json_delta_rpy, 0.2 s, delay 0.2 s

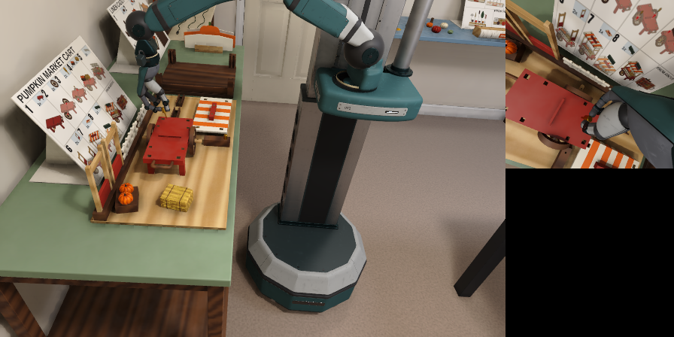R 169 -566 948, 11 67 -73, -18 -71 -68, 0, tips 17 46 122, 17 66 109, 6 40 64. Base. Camera 1096 -311 1501, -77 2 -63, -4 100 8

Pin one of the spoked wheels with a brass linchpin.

{"arm": {"position": {"x": 7.0, "y": -15.1, "z": -0.1}, "rotation": {"roll": 0.8, "pitch": 3.2, "yaw": -15.0}}}
